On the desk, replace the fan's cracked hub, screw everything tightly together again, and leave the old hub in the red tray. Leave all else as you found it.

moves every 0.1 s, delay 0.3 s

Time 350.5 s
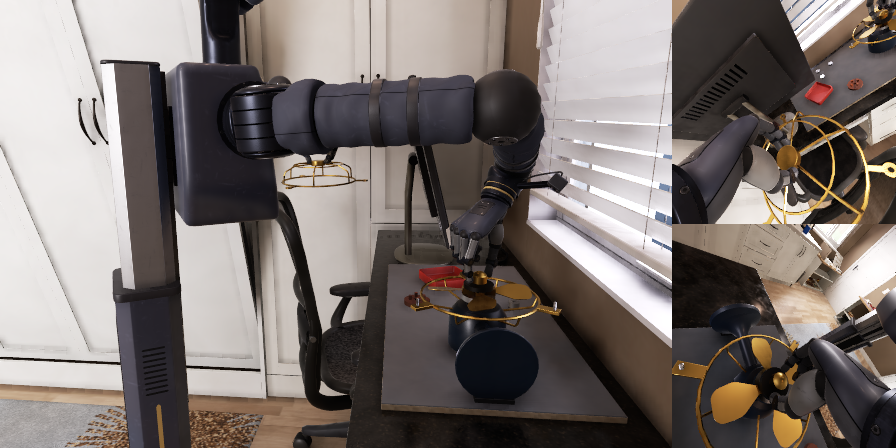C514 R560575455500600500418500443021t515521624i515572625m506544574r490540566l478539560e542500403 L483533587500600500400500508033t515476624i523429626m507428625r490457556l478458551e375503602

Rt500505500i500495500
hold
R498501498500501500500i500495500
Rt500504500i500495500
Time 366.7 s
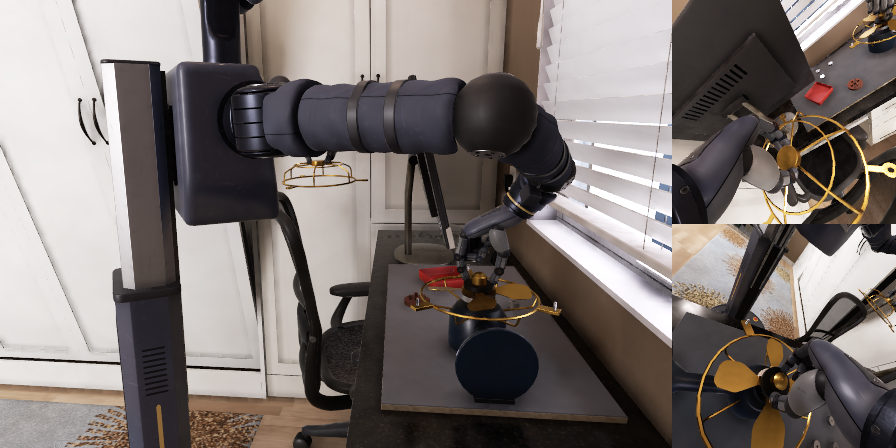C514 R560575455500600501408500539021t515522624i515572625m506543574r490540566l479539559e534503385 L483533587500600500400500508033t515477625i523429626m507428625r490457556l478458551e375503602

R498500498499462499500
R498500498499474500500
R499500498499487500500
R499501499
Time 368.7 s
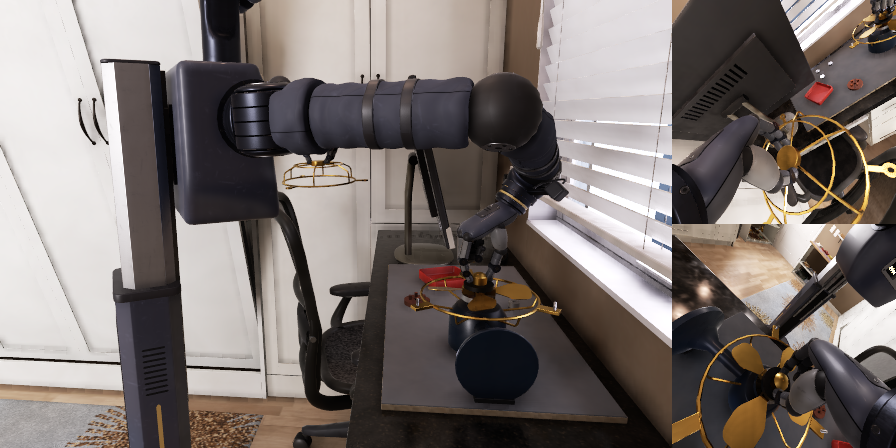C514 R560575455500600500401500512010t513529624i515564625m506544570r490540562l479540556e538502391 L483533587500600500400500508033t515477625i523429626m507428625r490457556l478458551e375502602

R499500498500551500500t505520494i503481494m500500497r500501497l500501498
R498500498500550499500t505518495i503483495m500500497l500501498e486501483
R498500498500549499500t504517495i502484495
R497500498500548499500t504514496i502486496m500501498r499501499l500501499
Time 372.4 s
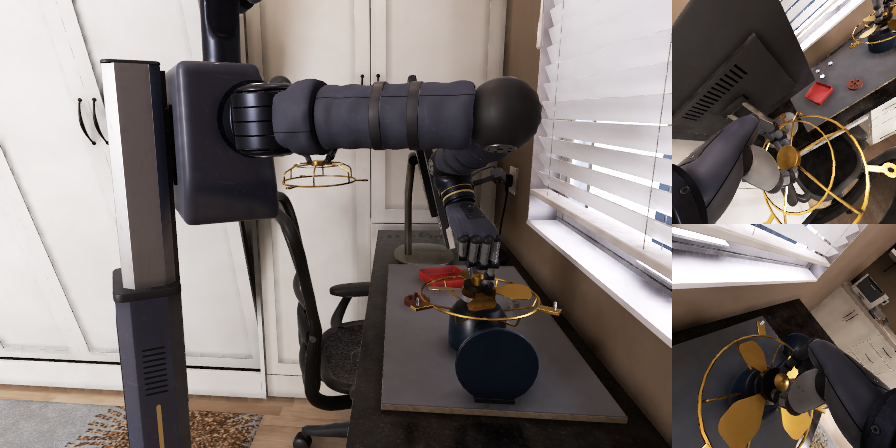C514 R560575455500600500527500404013t515527624i516566625m507545563r490543556l478542551e542502401 L483533587500600500400500508033t515477625i523429626m507428625r490457556l478458551e375502602

Rr500498506l501498505
Ri499502500m500500506r500499504l501499503
Rm500500506l501499505
Rr500498503l500499504
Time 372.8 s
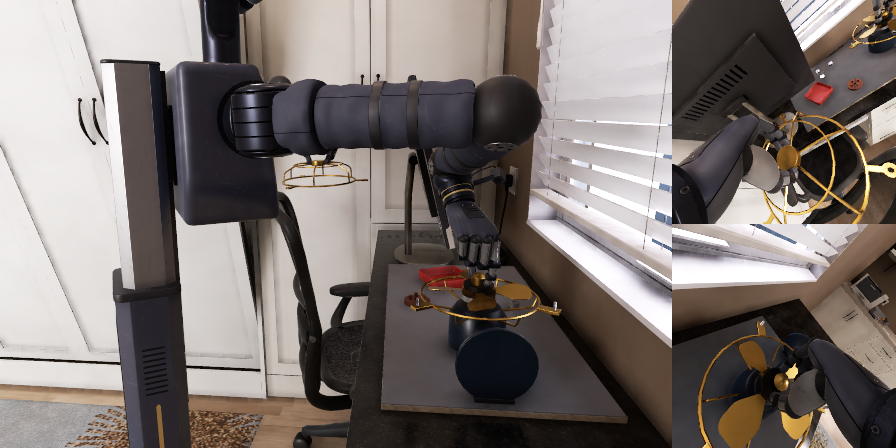C514 R560575455500600500527500404021t515521624i516572625m507544568r490542559l478540553e542502402 L483533587500600500400500508033t515477625i523429626m507428625r490457556l478458551e375502602

Rr500498503l500499504e505498516
R498501499500499501500r500499503l500500502
R499500500499496502500
R499500500498491504500r500501502
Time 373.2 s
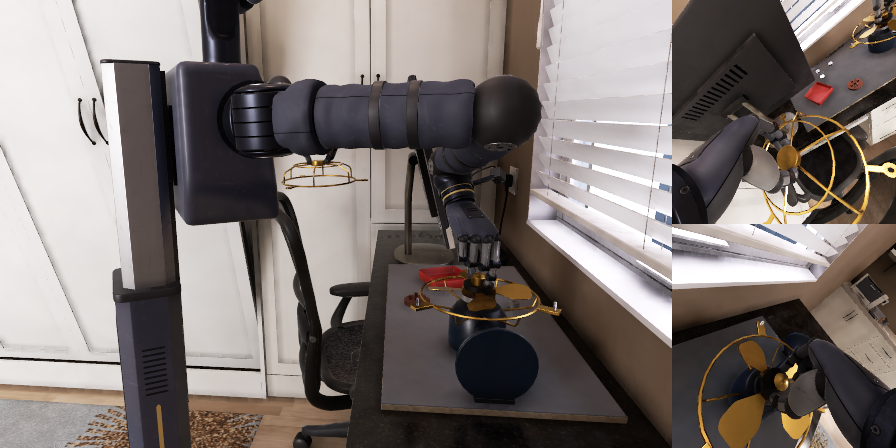C514 R560575455500600500527500404022t515521624i515573625m507544573r490540563l478539558e542502402 L483533587500600500400500508033t515477625i523429626m507428625r490457556l478458551e375502602

R499500500497485507500
R499501500495479511500
R500501501493474513500
R500501503491471513500e507495525
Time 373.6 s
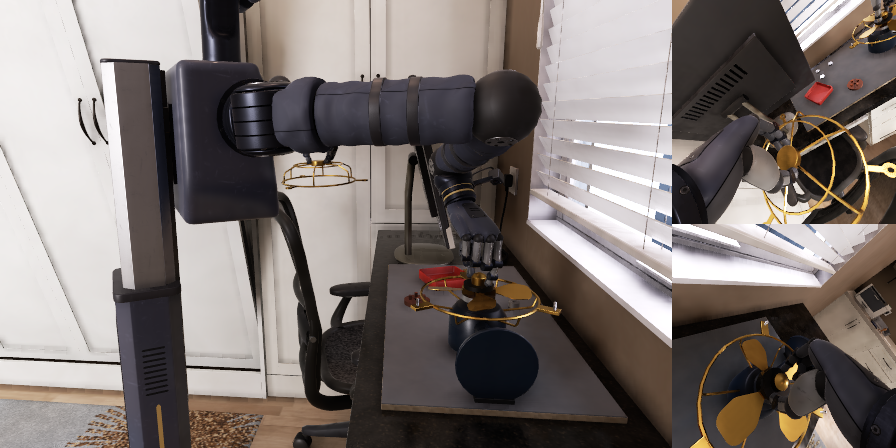C514 R560575455493600497540500408022t515521624i515573625m507544574r490540565l478539559e542500402 L483533587500600500400500508033t515477625i523429626m507428625r490457556l478458551e375502602

R499502503488469512500m500500501 Le527504514
R498502503487469511500
R497502503486469510500e506496527
R497501503486470508500
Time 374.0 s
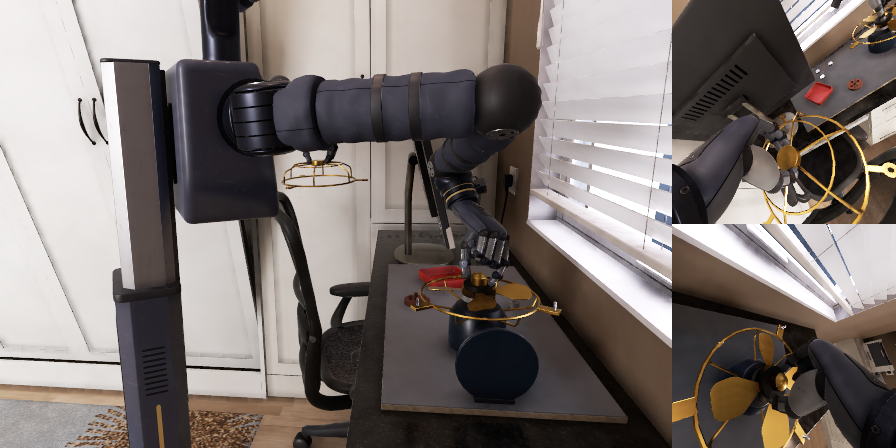C514 R561576455480595477574500433022t515521624i515573625m507544574r490540566l478539559e543497406 L483533587500600500400500508033t515477625i523429626m507428625r490457556l478458551e375502602

R497502502486473505500
R496502502487477504500
R496502501489481502500
R496502501492486501500
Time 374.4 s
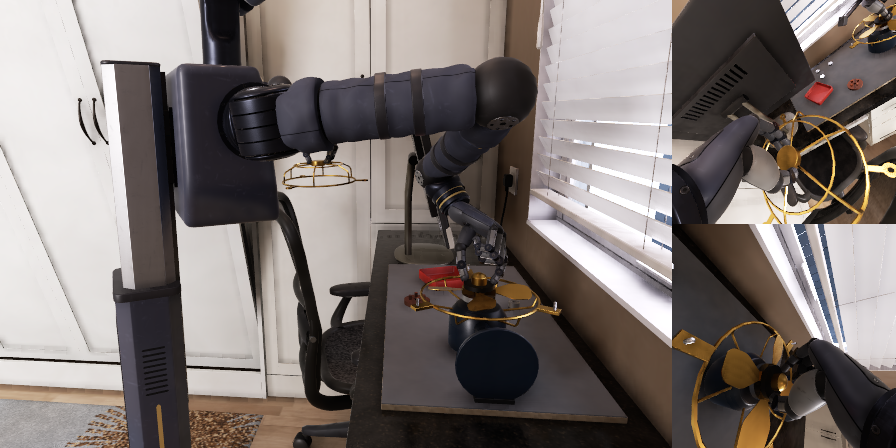C514 R560576455483586452595500467022t515521624i515573625m507544574r490540566l478539559e544495411 L483533587500600500400500508033t515477625i523429626m507428625r490457556l478458551e376503602

R497501500495491501500
R497501500497495500500
R497501499499497500500
hold
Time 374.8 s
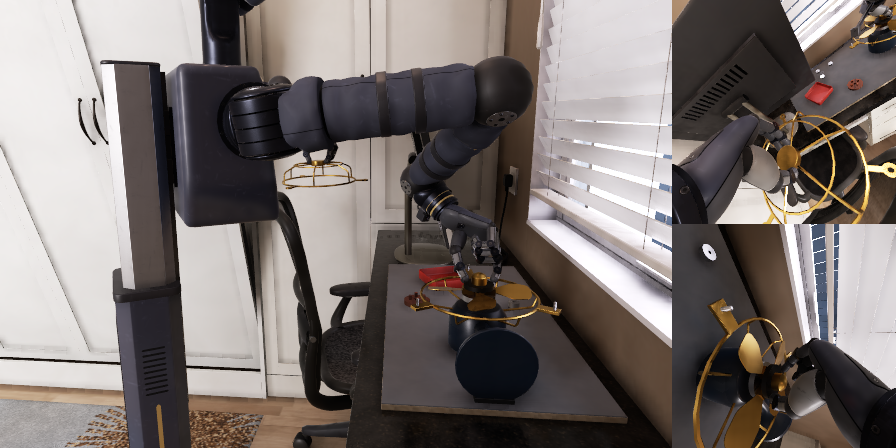C514 R560576456496578437600500493022t515521624i515573625m507544574r490540566l478539559e545494417 L483533587500600500400500508033t515477625i523429626m507428625r490457556l478458551e376503602

hold
R498501500500501500500t500502500i500497500
R497501501t500511500i500489500
R497501501500501500500t501506499i501494499m500500499
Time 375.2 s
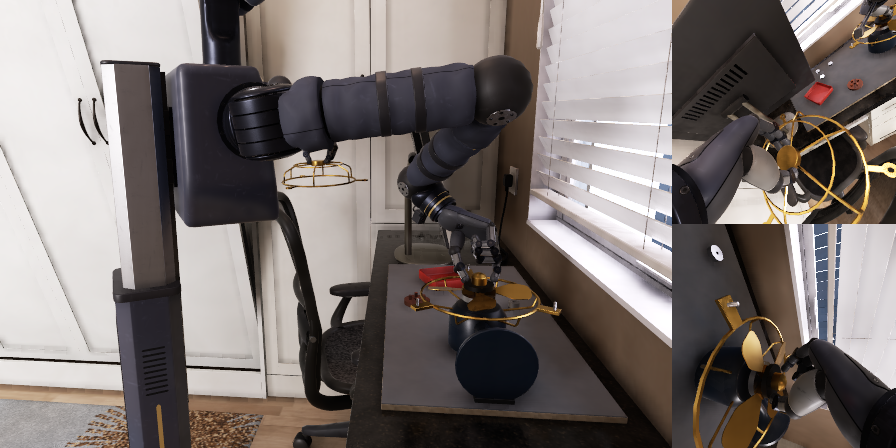C514 R560576455498576436600500497022t515521624i515573625m507544574r490540566l478539559e545494418 L483533587500600500400500508033t515477625i523429626m507428625r490457556l478458551e376503602

R498501500500502500500t502523494i503478493m500500497r500500498l501500498
R498501499t505539482i507462481r500500497
Rt507549472i509455472m500500497r500500497l501500497
R497501499500501500500t506543478i508461478m500500497r500500497
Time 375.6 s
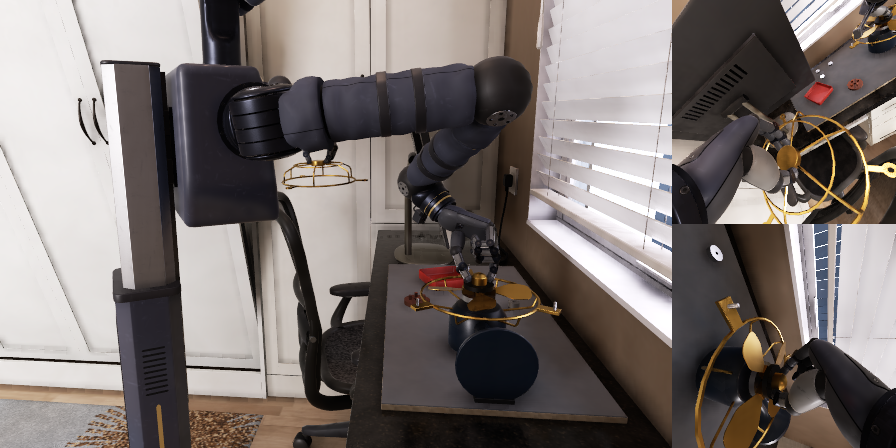C514 R560576456497576436600500496013t515527624i515566625m507544574r490540566l478539559e545494418 L483533587500600500400500508033t515477625i523429626m507428625r490457556l478458551e376503602

R498501497500502500500t503538481i507464480m500500497r500500497l501500498
R499501495500505500500t503539479i508460477m500500497r500500497l500500498
R499501495499510500500t503541476i508459474m500500497r500500497l500500498e502504515
R500501495499515500500t503539479i508461478m500500497l500500498
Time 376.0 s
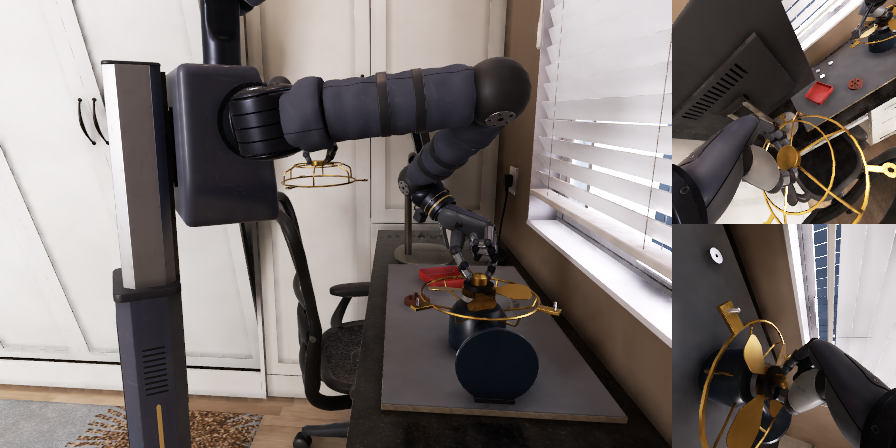C514 R560576457496577436600500494005t518533623i516563624m507544570r490540562l479539556e545494419 L482534588500600500400500508033t515477625i523429626m507428625r490457556l478458551e375503602

R500501494499520500500t502536481i507463480m500500497r500501497l500501498
R500501494500522500500t501535482i506465481m500500497
R499501493500522500500t502533484i506467483l500501499
R498501493499522500500t501532485i505469485m500501498r499501499l500501499e502505521
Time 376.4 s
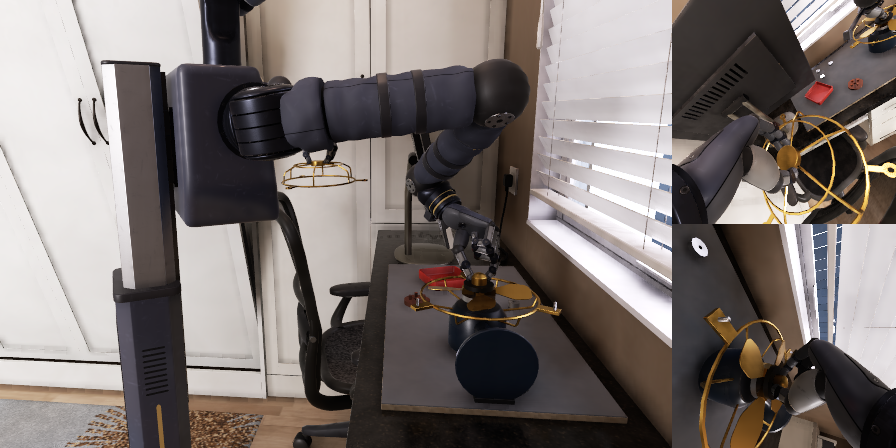C514 R560576457486577438598500478005t518533623i516562624m507544566r491540559l479539553e545495421 L482534588500600500400500508033t515477625i523429626m507428625r490457556l478458551e375503602

R498501493499522500500t502531486i505470486e501499522
R497501493500518500500t502530486i505471486r499501499l500501499
R496501493500512501500t502530487i504472487r500502499
R495501494499507501500t503529487i504473488
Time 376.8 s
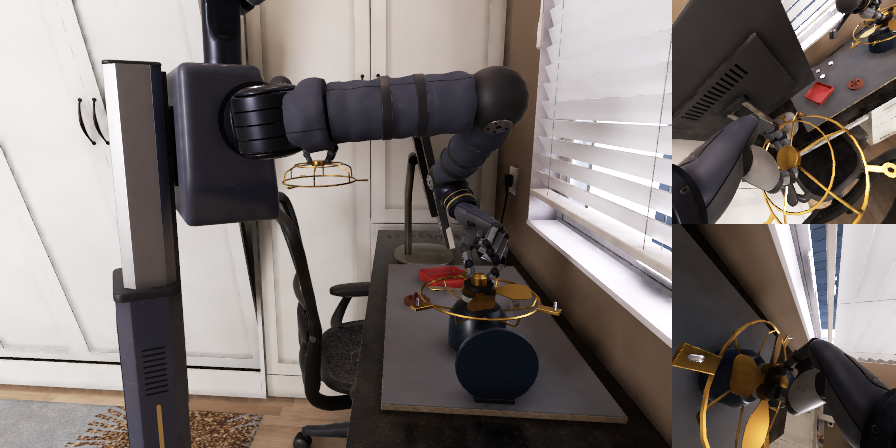C514 R561576457465577446584500445006t516532623i517562624m507545563r490541557l478541552e546496424 L483534588500600500400500508033t515477625i523429626m507428625r490457556l478458551e375503602

R494501494t503528488i504475489
hold
Rt503530487i503474488
Rt502523491i502480492
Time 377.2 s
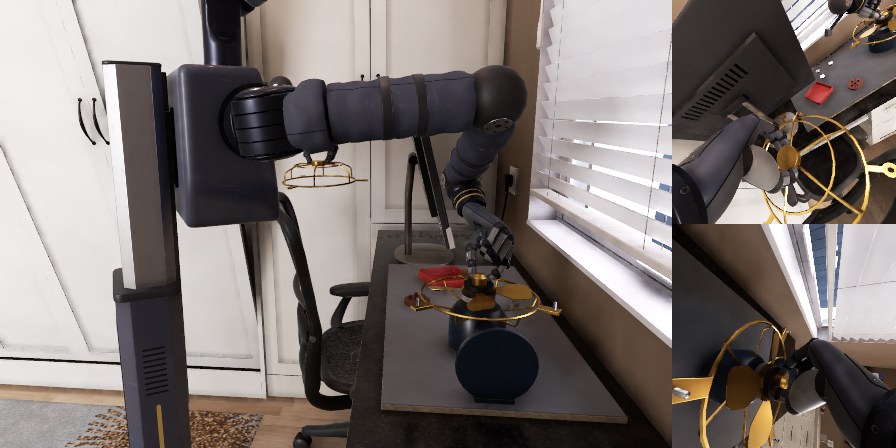C514 R562576457459577450577500436007t516531623i518561624m507545563r490543556l478542551e546496424 L483534588500600500400500508033t515477625i523429626m507428625r490457556l478458551e376504602

Rt501508498i501493498
Rt501499500i502501500
Rt501498500i501502500
Rt500498499i500503500
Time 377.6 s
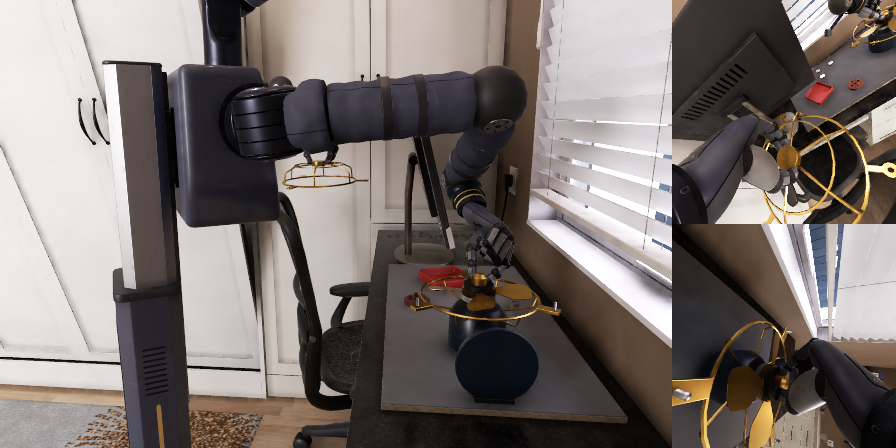C514 R562576457459577450577500436008t515530624i516562624m507545563r490543556l478542551e546496424 L483534588499600500400499508033t515477625i523429626m507428625r490457556l478458551e376504602

Rt499497499i500503500
Rt499492500i499508501m500499505r500498504l500498504
Rt499492501i499510501m500499506r500499504l500499503
Rt500495501i498510501m499500507r500498507l501498506
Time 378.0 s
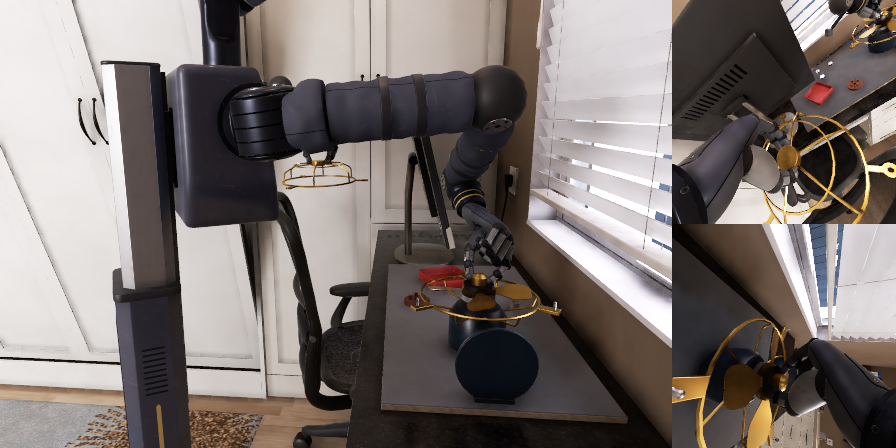C514 R561576456459576450577500436013t516527623i517566624m507545563r490543556l478542551e546496424 L483533587500600500400500509033t515477625i523429626m507428625r490457556l478458551e376504602

R498500500t500499501i499503501m499500506
R498500499i499497500m500500505r500500503l501499504
R497500499500497500500t500501500r500500502
R497501500500493500500m500500502r500500502l500500502
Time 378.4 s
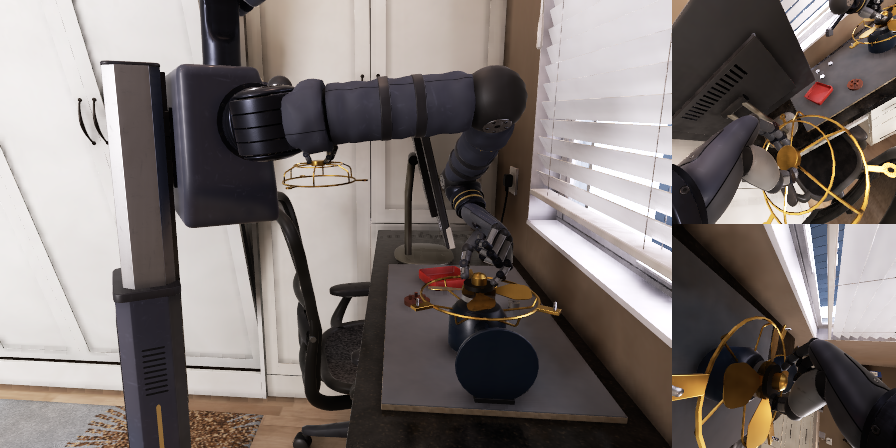C514 R561576456459576450577500436026t515520624i515577625m506544570r490541562l478539556e546497424 L483533587500600500400500508033t515477625i523429626m507428625r490457556l478458551e376504602

R497501500500488500500
R496501500500482500500r500500501
R495500500500478500500
R495500501500477500500
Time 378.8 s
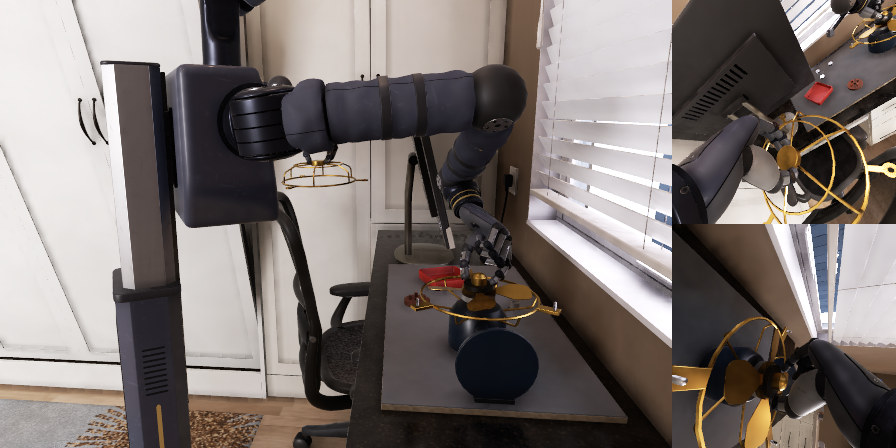C514 R561576456464576446583500444023t515521624i515574625m506544574r490541565l479539560e546496424 L483533587500600500400500508033t515477625i523429626m507428625r490457556l478458551e376504602

R496500500500481500500e500496509
R496501500500485500500
R497501500501490500500
R497501499500494500500
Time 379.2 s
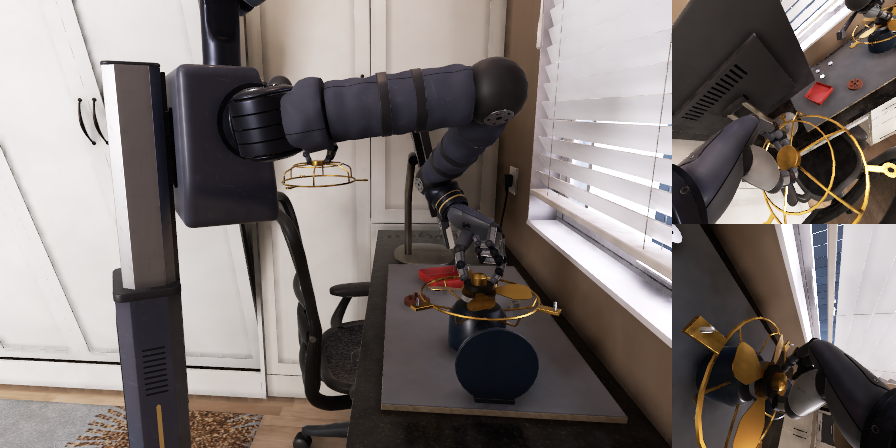C514 R560576456481576438596500471023t515521624i515574625m506544574r490541566l479539560e545494423 L483533587500600500400500508033t515477625i523429626m507428625r490457556l478458551e376504602

R497501499500497500500
hold
hold
R498500499t500504500i500496500
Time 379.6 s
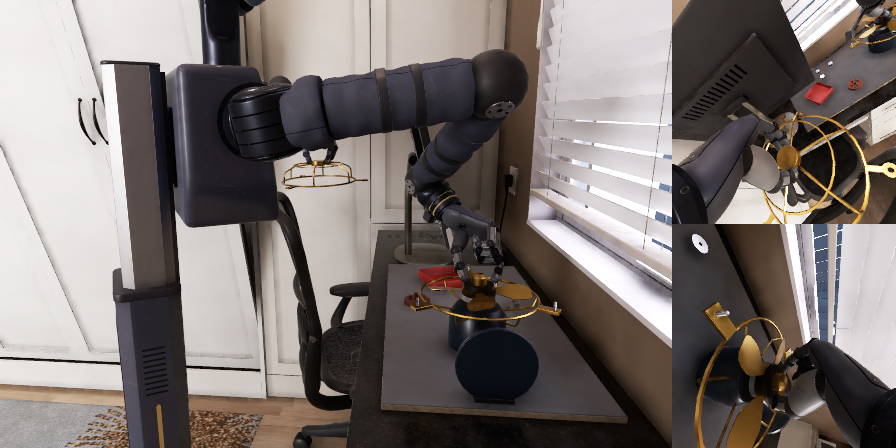C514 R560576456490576436599500484023t515521624i515574625m506544574r490541566l479539560e545491422 L483533587500600500400500508033t515477625i523429626m507428625r490457556l478458551e376503602

R498500499500501500500t500511500i501489500
R498500499t500503500i500496500
R498500499500501500500t501514497i502487497m500500499r500500499l500500499
Rt503531488i505471488m500500497r500500497l501500497
R498501500500501499500t506547474i508456474
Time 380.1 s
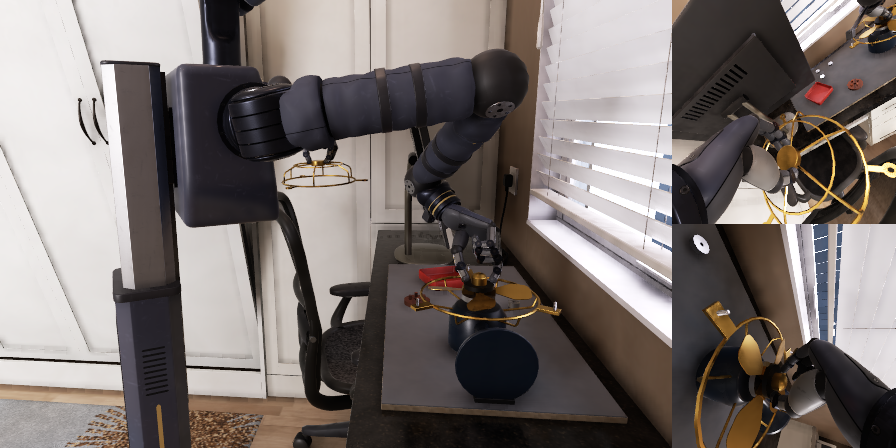C514 R560576456489577437599500484013t515527624i515567625m506544574r490541566l479539560e545491421 L483533587500600500400500508033t515477625i523429626m507428625r490457556l478458551e376503602

R498501500500502499500t507548471i510455471m500500497r500500497l501501497
R498500500500502500500t507549471m500500497r500500497l501501497
R499500499500505500500t507546473i509455472m500500497
R501500499500510500500t506544475i509456474m500500497r500500497l500500498
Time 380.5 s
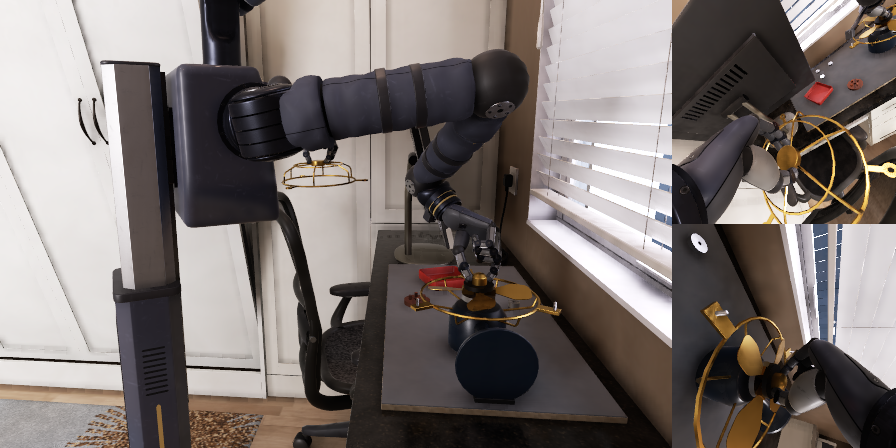C514 R560576456489577437599500483009t515530624i515564624m506544571r490541563l479539557e545492422 L483533587500600500400500508033t515477625i523429626m507428625r490457556l478458551e376503602

R501500499500517500500t506542477i508458476m500500497l500500498
R501500499500522500500t506540479i507461479m500500497r500501497l500500498
R501500498500523500500t507538481i507463481m500500497l500501498
R501500498500522501500t507537482i506465483m500500497 Lt503482496m498508498
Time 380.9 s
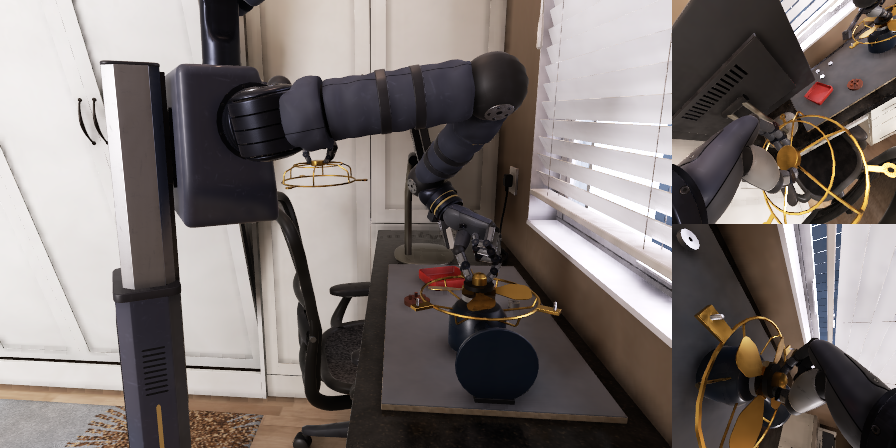C514 R560576456482577438596500472008t514531624i516564624m506544567r490541559l479540554e545493422 L482533587500600500400500508033t515477625i523429626m507428625r490457556l478458551e376503602

R500500498500518501500t507536483i506466484m500501498r499501499l500501499e502509517
R499500498500514500500t507535484i505468486l500501499
Rt508534485i505471487
R497500499500503501500t508534486i504473489r500501499 Lt503483496
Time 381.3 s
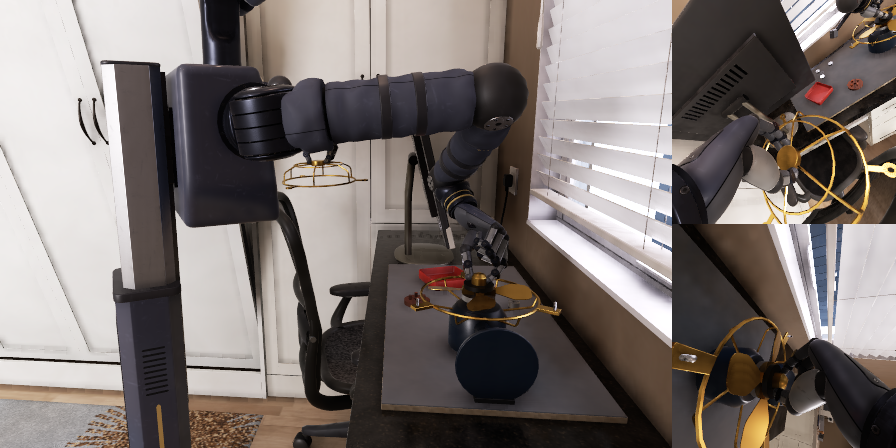C514 R561576456464577447582500443009t513529624i516563624m506544564r490542557l479541552e546496423 L483533587500600500400500508033t515477625i523429626m507428625r490457556l478458551e375503602

Rt509533486 Lt503484496i501508498
Rt509532487i504474490
Rt507525491i503480493
Rt502509498i501493498 Lt502482496i501509498
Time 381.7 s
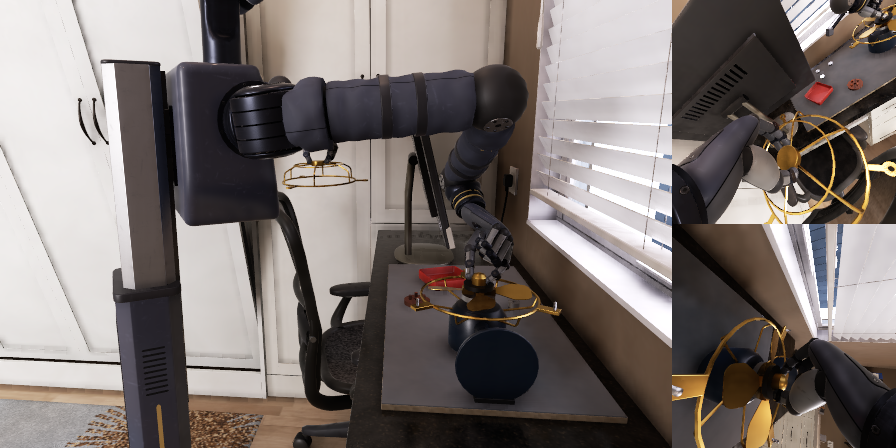C514 R561576455460577450577500437010t512528624i516563624m506545563r490542556l478542551e546496423 L483533587500600500400500508033t516477625i523429626m507429626r490457556l478458551e375503602

Rt500499500i501500500
Rt500498500i500502500 Lt502481495i501510498
Rt500497500i500503500
Rt500496500i500503500
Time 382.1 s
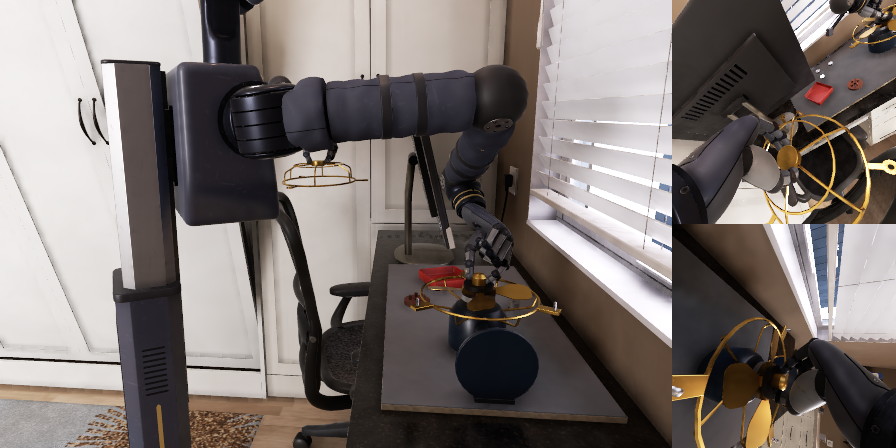C514 R561576455459577450577500437011t513528624i517564624m506545563r490543556l478542551e546496423 L483533587500600500400500508033t516477625i523429625m507429625r490457556l478458551e375503602

Rt501492500i499508501m500499505r500498504l500499504 Li501509498
Rt502495500i499509501m500498507r500499504l500499503
Rt502498500i499505501m500498507r500498507l501498506 Lt502482495
Ri499499500m500500506l500499503
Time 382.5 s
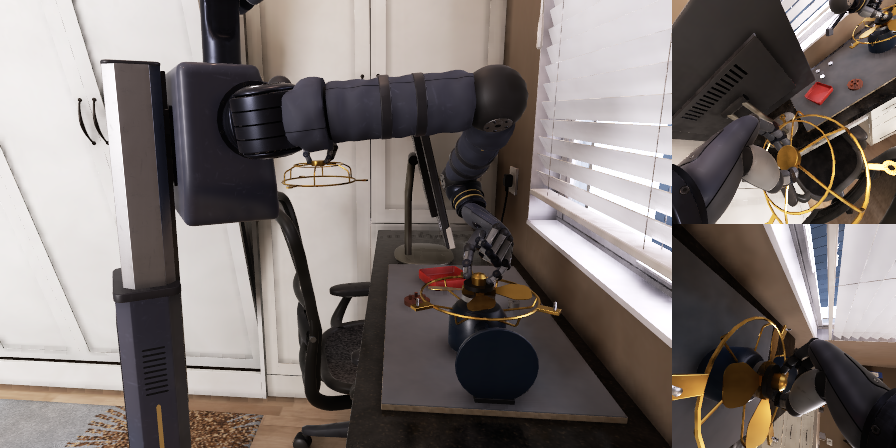C514 R561576455459576451577500436016t512524624i516567624m506545563r490543556l478542551e546496423 L483533587500600500400500508033t516477624i523428625m507428626r490457556l478458551e375503602

Rt501501500m500501504r500499505l500500503
Rm500501503r500500502l500500502
Rr500500502 Lt502481495i501510498m498509497
R497500500500497500500
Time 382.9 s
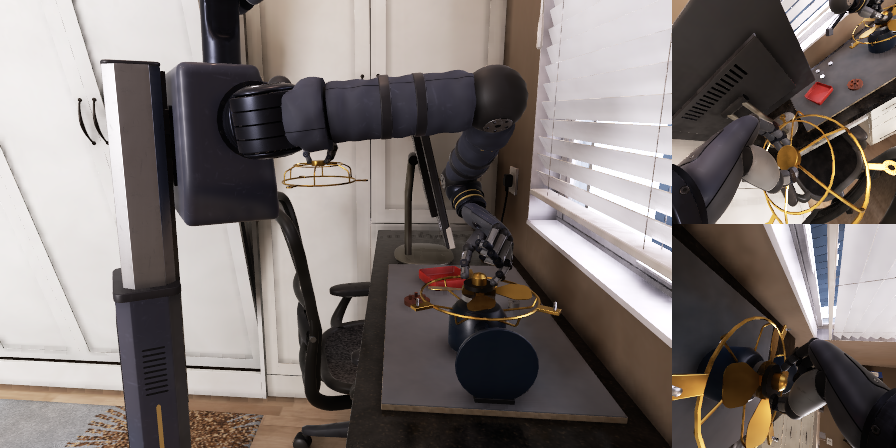C514 R561576455458576451577500436023t514520624i515574626m506543571r490540563l478539557e546496423 L483533587500600500400500508033t516476624i523428625m507428626r490457556l478458551e375503602

R497500500500493500500l501500501
R497500500500487499500
R496501500500482499500
R495501500500479500500
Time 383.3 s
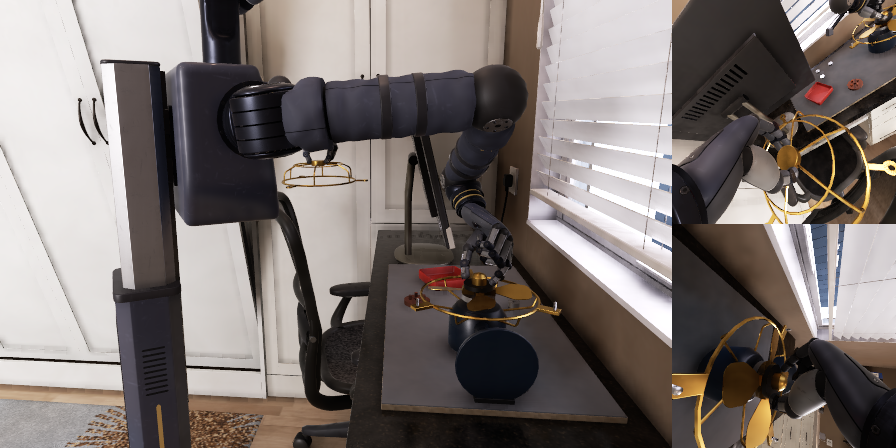C514 R561576456460576449579501439022t515521624i515573625m506543574r490540566l478539559e546496423 L483533587500600500400500508033t516476624i523428625m507428626r490457556l478458551e375503602

R495501500500478500500
R495500500500480500500
R496501499500484500500
R497501499500490500500e500499510
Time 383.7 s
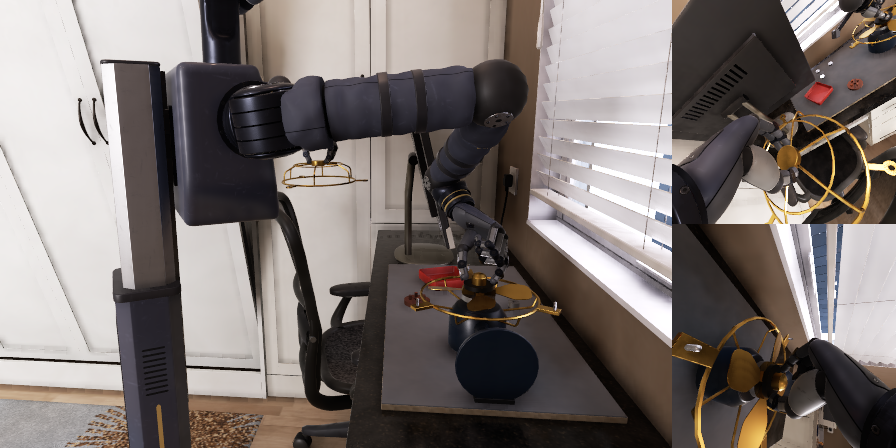C514 R560576456473577442591500459022t515521624i515573625m506543574r490540566l479539559e546494423 L483533587500600500400500508033t516476624i523428625m507428626r490457556l478458551e375503602

R497501500500494500500
R497500500
hold
R498501499500500500500
